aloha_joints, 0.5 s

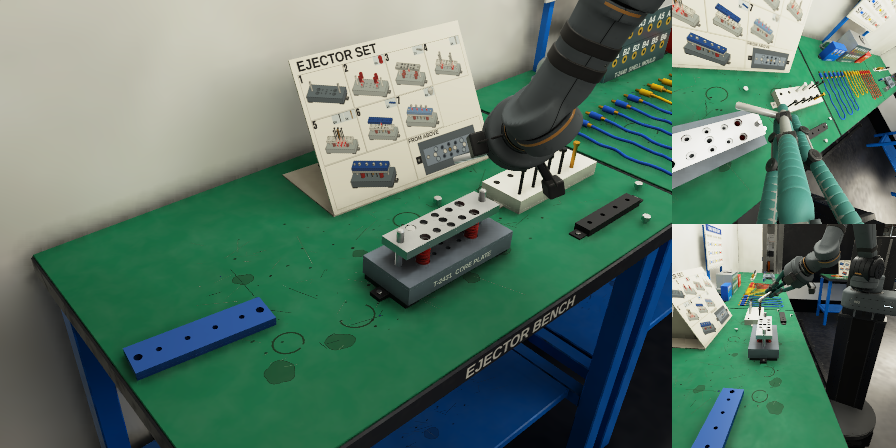R joints 3 25 19 141 -106 62 61, 367 -357 204, -21 -80 -57, -35 -48 80, 14. Torso joints 761. Base. Camera 790 575 722, -13 -82 -56, -99 16 0
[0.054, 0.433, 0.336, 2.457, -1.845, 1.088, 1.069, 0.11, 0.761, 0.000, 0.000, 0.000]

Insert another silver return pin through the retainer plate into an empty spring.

[0.017, 0.379, 0.461, 2.458, -1.951, 1.268, 0.893, 0.06, 0.761, 0.000, 0.000, 0.000]
